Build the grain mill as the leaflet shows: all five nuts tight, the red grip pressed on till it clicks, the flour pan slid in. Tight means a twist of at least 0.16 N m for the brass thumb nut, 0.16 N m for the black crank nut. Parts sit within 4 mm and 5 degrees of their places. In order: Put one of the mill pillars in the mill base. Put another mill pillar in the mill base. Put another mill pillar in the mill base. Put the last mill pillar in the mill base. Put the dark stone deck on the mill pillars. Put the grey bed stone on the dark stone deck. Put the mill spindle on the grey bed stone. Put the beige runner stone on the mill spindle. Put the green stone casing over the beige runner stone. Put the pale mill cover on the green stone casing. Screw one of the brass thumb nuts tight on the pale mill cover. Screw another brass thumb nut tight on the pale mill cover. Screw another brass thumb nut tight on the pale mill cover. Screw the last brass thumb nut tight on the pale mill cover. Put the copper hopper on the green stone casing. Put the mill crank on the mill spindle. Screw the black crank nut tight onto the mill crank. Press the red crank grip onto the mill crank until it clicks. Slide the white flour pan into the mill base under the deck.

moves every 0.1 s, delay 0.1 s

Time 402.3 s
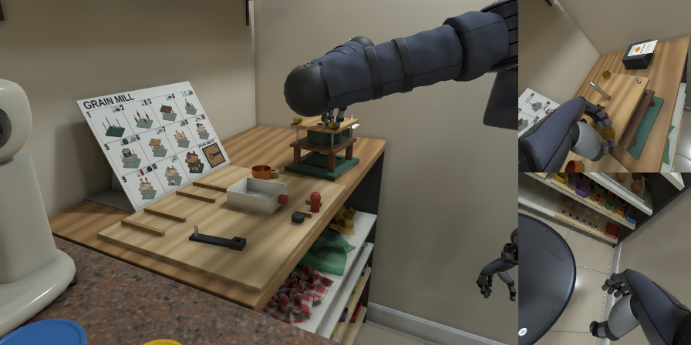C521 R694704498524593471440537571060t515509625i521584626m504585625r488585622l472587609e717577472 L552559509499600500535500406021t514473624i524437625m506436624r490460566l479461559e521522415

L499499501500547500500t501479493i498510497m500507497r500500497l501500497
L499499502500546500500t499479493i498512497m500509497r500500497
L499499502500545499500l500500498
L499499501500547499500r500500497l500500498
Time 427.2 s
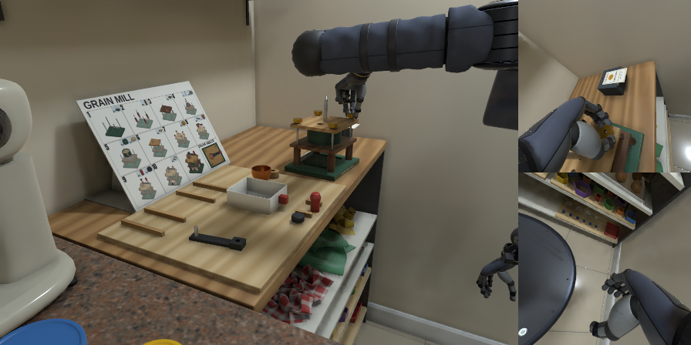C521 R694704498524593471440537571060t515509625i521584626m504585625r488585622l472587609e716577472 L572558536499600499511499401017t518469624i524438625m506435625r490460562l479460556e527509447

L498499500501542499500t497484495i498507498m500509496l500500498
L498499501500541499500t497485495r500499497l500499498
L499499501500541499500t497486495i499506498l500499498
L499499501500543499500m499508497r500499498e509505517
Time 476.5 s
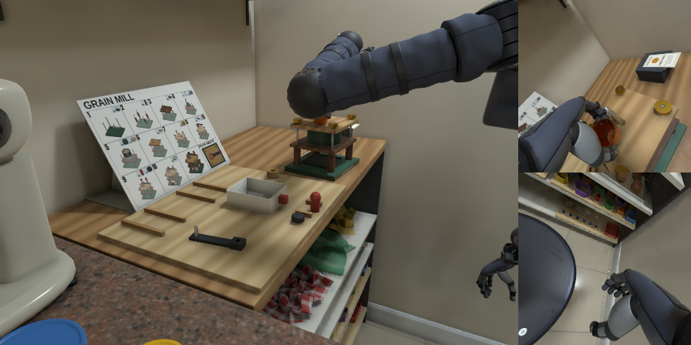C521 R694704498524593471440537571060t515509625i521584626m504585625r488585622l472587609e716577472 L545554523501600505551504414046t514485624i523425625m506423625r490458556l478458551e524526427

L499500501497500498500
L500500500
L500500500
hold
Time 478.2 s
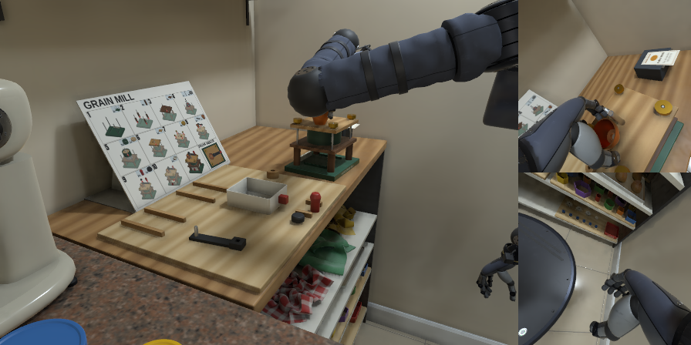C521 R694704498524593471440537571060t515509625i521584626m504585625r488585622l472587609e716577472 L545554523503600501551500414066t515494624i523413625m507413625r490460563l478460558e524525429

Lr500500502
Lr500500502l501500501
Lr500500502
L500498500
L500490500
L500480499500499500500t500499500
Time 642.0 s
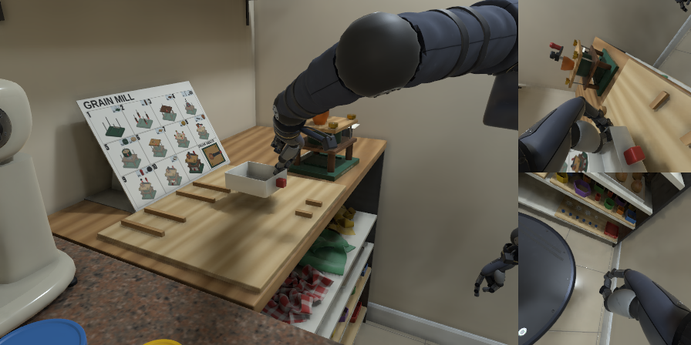C521 R694704498524593472440537571000t532578595i529610621m505540564r490537559l478537554e717577473 L510578465459588523451500413000t515460624i525450625m508448624r490458556l478458551e533505362

hold
hold
L502490501
L505480503499500501500
L513471508499502501500
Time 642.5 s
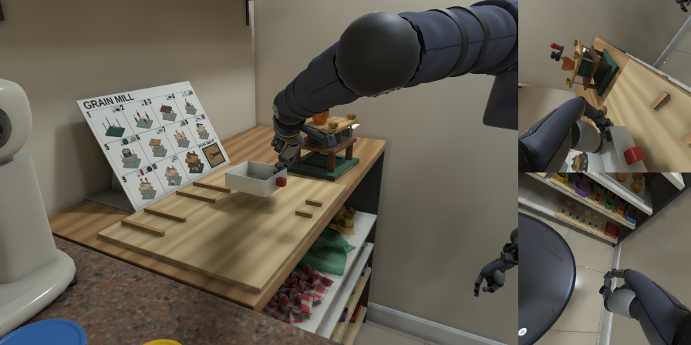C521 R694704498524593472440537571000t532578595i529610621m505540564r490537559l478537554e717577473 L510576465460588523451501413000t515460624i525449625m508448624r490457556l478458551e533505362

L523467514500504500500
L532468520500505500500t507462478
L538473524500505501500
L540476526500504501500
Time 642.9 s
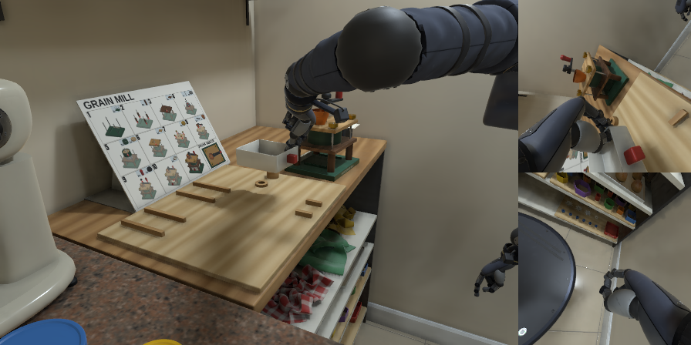C521 R694704498524593472440537571000t532578595i529610621m505540564r490537559l478537554e717577473 L520563471460588525447500415000t516460624i525449625m508448624r490457556l478458551e533504363

L540476527500503500500e486511524
L540475526500502500500e485510531
L539474526e484511537
L539473526e483510541
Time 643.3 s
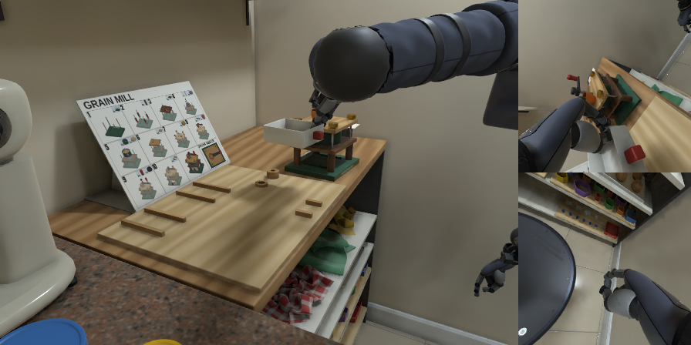C521 R694704498524593471440538571000t532578595i529610621m505540564r490537559l478537554e717576473 L537553482461588527443499418000t516460624i525449626m508448624r490457556l478458551e527509373

L539472526500499500500
L539472526500498500500
L540474526500497500500
L543481525500497500500
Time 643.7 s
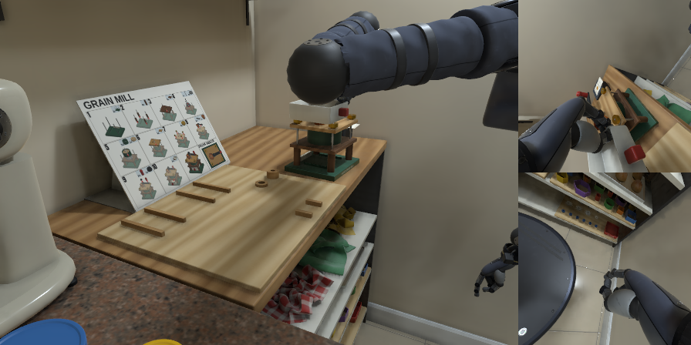C521 R694704498524593471440537571000t532578595i529610621m505540564r490537559l478537554e717577472 L554541494460588526444499417000t516460624i525449626m508448624r490457556l478458551e520513394

L546489524500497501500
L548500521500498501500
L548511517500498500500
L544523512
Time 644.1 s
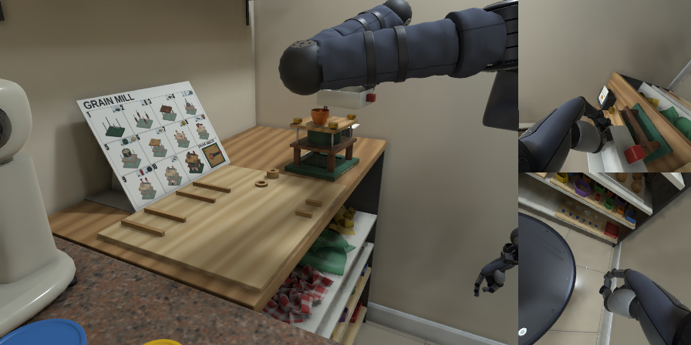C521 R694704498524593471440537571000t532578595i529610621m505540564r490537559l478537554e717577472 L573536504459588524448499415000t516460624i525449626m508448624r490457556l478458551e520514424

L541532509
L536539506500500501500
L530542505e520527523
L524546504e516528511
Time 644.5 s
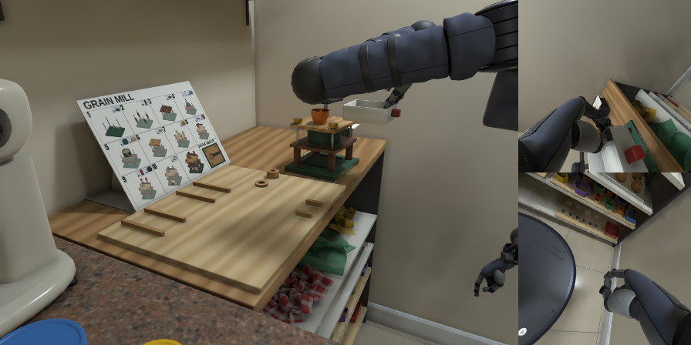C521 R694704498524593472440537571000t532578595i529610621m505540564r490537559l478537554e717577472 L591549509458588523449499414000t516460624i525449626m508448624r490457556l478458551e528523443

L519549502e514530503
L513549501500499500500e511529497
L508545501
L503534500
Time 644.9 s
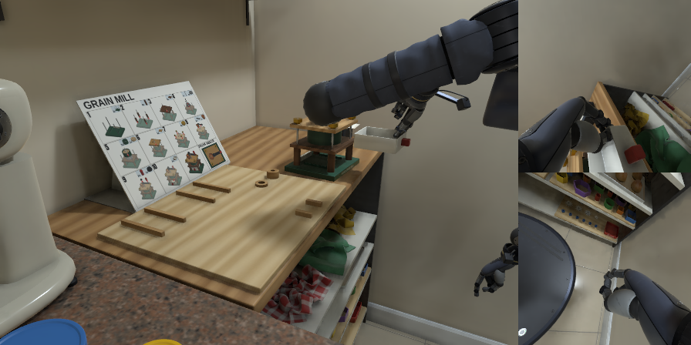C521 R694704498524593472440537571000t532578595i529610621m505540564r490537559l478537554e717577472 L599570510458588523450498414000t516460624i525449626m508448624r490457556l478458551e534536445

L501523500
L500511500
hold
hold
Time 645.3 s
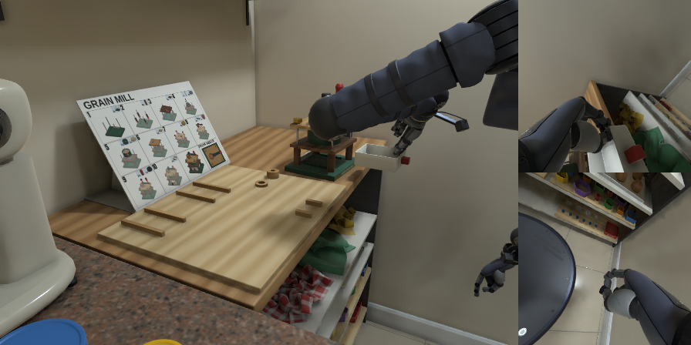C521 R694704498524593471440537571000t532578595i529610621m505540564r490537559l478537554e717577473 L600581510458588523450498413000t516460624i525449626m508448624r490457556l478458551e536541443

L499503501500502501500
L496507502499502501500
L491508506499501501500
L486507509
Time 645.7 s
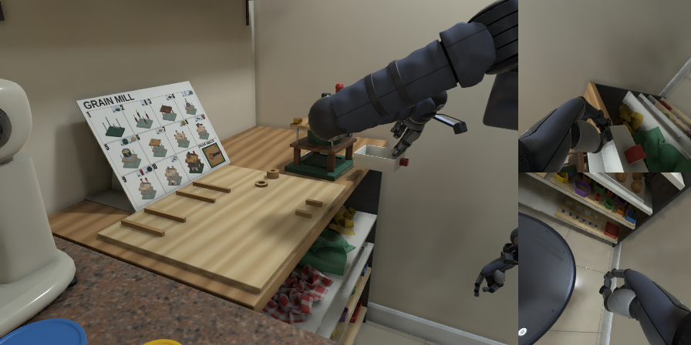C521 R694704498524593471440537571000t532578595i529610621m505540564r490537559l478537554e717577473 L600583511457587523449498414000t516460624i525449626m508448624r490457556l478458551e536541442

L484504511
L483502512
L484501512e493490497
L484501512
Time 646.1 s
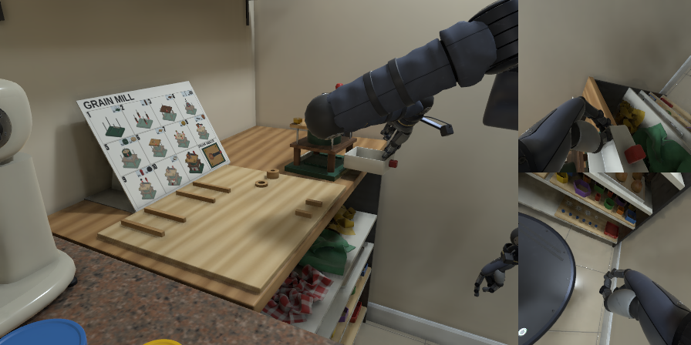C521 R694704498524593472440537571000t532578595i529610621m505540564r490537559l478537554e717577473 L594585514457587523448497414000t516460624i525449626m508448624r490457556l478458551e534540440

L483500512
L483499512
L483499511t508462478i494519491m497515491
L484499511
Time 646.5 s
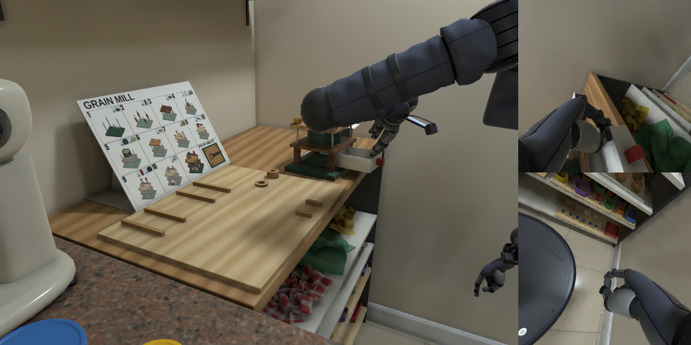C521 R694704498524593471440537571000t532578595i529610621m505540564r490537559l478537554e717577473 L586585520457587523448497414000t516460624i525449626m508448624r490457556l478458551e531536438

L487499510
L491500507i494522489m498514492
L495500503
hold
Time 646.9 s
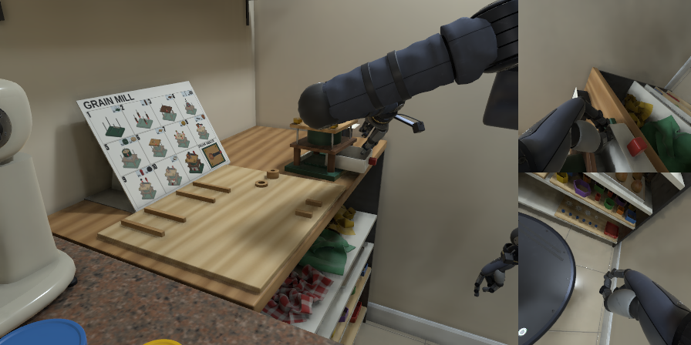C521 R694704498524593471440537571000t532578595i529610621m505540564r490537559l478537554e717577473 L580585525457587523448497414000t517460624i523447626m506449624r490457556l478458551e530534438

hold
Lt506462478i493521490
hold
L501500500500502500500
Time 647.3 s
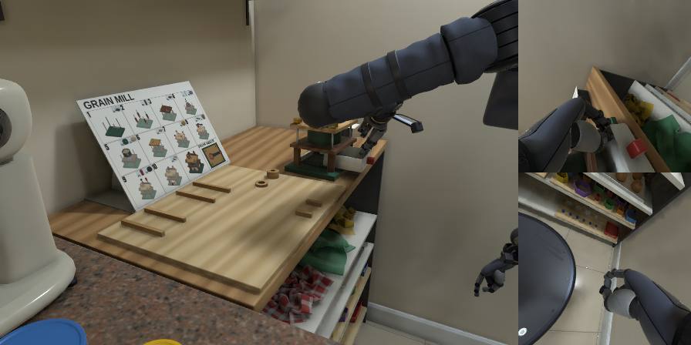C521 R694704498524593472440537571000t532578595i529610621m505540564r490537559l478537554e717577473 L579585525457587523448497414000t517460624i525448626m508449624r490457556l478458551e530534438

L500500500499504500500
L499499500498505501500
L500499500498506501500
L500499500498505500500
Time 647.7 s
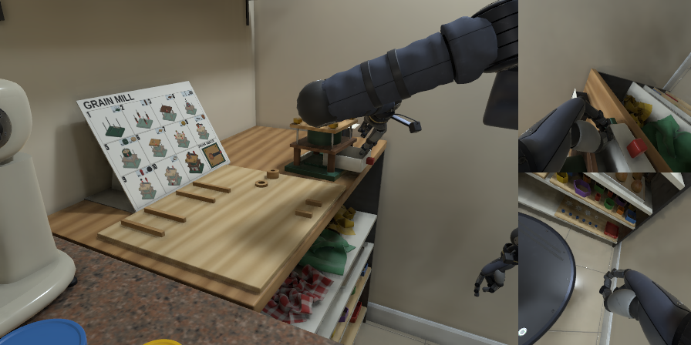C521 R694704498524593471440537571000t532578595i529610621m505540564r490537559l478537554e717577473 L579585525458587524444496417000t517460624i524448626m508449624r490457556l478458551e529532438

L500499499498503500500
hold
hold
hold
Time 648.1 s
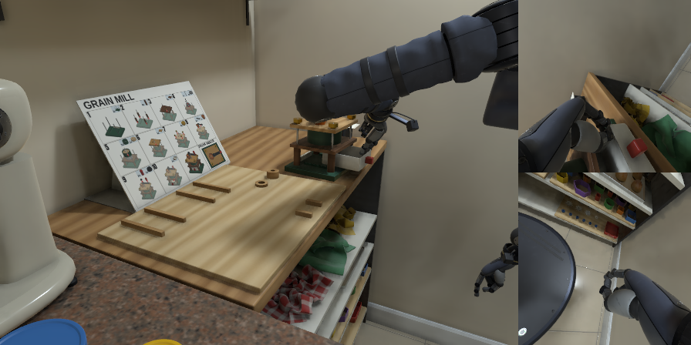C521 R694704498524593471440537571000t532578595i529610621m505540564r490537559l478537554e717577473 L580585525459588524440494420000t517460624i524448626m508449624r490457556l478458551e529530438

L498501503
L496503504
L496503503
L496503501500501500500
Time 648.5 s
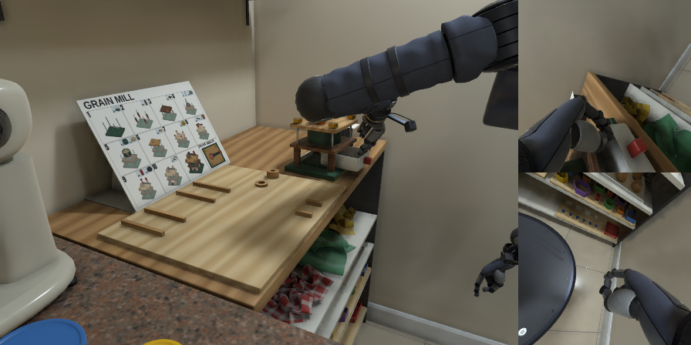C521 R694704498524593471440537571000t532578595i529610621m505540564r490537559l478537554e717577473 L578586526459588524440494420000t517460624i524448626m508449624r490457556l478458551e529531438

L497503500
L498503501
Lt505463478
hold
